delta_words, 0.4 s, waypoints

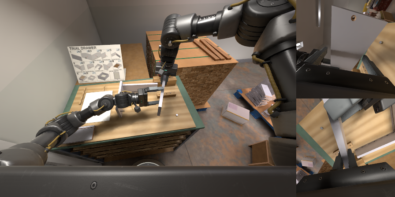R 95 413 446, 0 100 1, -98 0 21, 15. L 66 432 354, 99 1 15, -1 100 0, 110. Base. Head 0 52. Camera 1514, 0 79 61, 100 0 0

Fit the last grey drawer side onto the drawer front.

R right 1 up 1 tipnear 1 close 15 L left 50 up 10 tipaway 9 cw 4 tipleft 3 close 46 B500500500
